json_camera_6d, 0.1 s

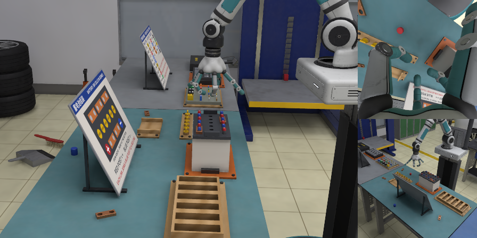R 124 -97 1745, -2 94 34, -48 29 -83, 46, tips 0 -31 132, 113 -37 129, 18 25 133, -18 25 133, -110 -36 131. Base. Camera 684, 1 -94 -34
{"arm": {"position": [0.124, -0.097, 1.745], "rotation": [0.876, 0.177, -0.448, -0.481, 0.286, -0.829], "gripper": 0.046, "thumb": [0.000, -0.031, 0.132], "index": [0.113, -0.037, 0.129], "middle": [0.018, 0.025, 0.133], "ring": [-0.018, 0.025, 0.133], "little": [-0.110, -0.036, 0.131]}, "base": [0.000, 0.000, 0.000]}

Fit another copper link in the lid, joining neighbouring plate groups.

{"arm": {"position": [0.133, -0.108, 1.805], "rotation": [0.591, 0.285, -0.755, -0.807, 0.197, -0.557], "gripper": 0.046, "thumb": [0.000, -0.032, 0.133], "index": [0.112, -0.037, 0.129], "middle": [0.018, 0.025, 0.133], "ring": [-0.018, 0.025, 0.133], "little": [-0.113, -0.037, 0.128]}, "base": [0.000, 0.000, 0.000]}
